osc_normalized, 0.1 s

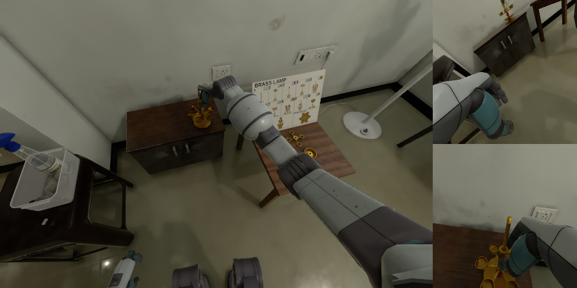R 920 -7 562, 1 41 -91, 100 -3 0, 5, tips 22 39 153, 24 74 155, 9 56 79. L 200 339 336, -1 0 -100, -100 0 1, 45, tips 21 -25 153, 30 -91 154, 6 -91 154. Base. Head -7 58. Camera 246 -8 1214, 52 -6 -85, -12 -99 0

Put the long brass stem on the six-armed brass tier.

[0.000, 0.000, 0.000, 0.000, 0.000, 0.000, 1.00, 0.000, 0.000, 0.000, 0.000, 0.000, 0.000, 0.000, 0.000, 0.000, 0.000, 0.000, 0.000, 0.000, 0.000, 0.000, 0.23, 0.000, 0.000, 0.000, 0.000, 0.000, 0.000, 0.000, 0.000, 0.000, 0.000, 0.000, 0.000, 0.000, 0.000]
